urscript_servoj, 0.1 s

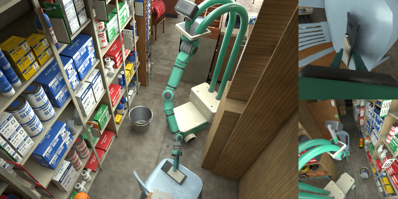R joints -20 42 -107 46 -41 -23 51, 485 594 483, 44 70 -56, -63 -21 -75, 41. Camera 1050 1190 2296, -30 -59 -75, -89 46 0
servoj([-0.3429, 0.7279, -1.8729, 0.8036, -0.7144, -0.4049, 0.8952])
rq_move(173)

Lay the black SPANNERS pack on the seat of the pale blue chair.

servoj([-0.1934, 0.7539, -2.0035, 1.0167, -0.5234, -0.4946, 0.7037])
